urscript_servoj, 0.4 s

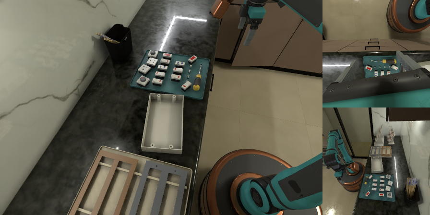R joints 74 -3 92 0 91 -74, 219 -537 251, 0 0 -100, 0 100 0, 110. Base. Camera 513 157 692, 6 -57 -82, -100 -6 -3
servoj([1.2842, -0.0601, 1.6116, -0.0018, 1.5892, -1.2879])
rq_move(0)
set_base([0.000, 0.000, 0.0000])

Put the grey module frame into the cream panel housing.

servoj([1.0977, -0.2008, 1.7852, 0.0019, 1.5555, -1.2811])
rq_move(37)
set_base([0.000, 0.000, -0.0001])
